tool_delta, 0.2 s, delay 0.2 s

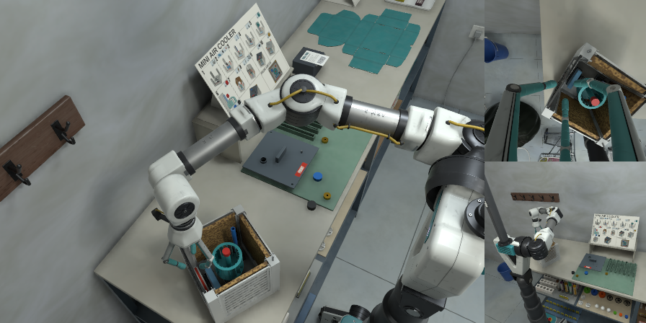R -203 983 461, -5 100 -2, 86 6 51, 42, tips 0 -27 199, 24 14 199, -24 14 200. Base. Camera 1217, -5 78 63, 100 7 0

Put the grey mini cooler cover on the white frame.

R548573467498499464503t500499500i501501500m499501500 B500500500
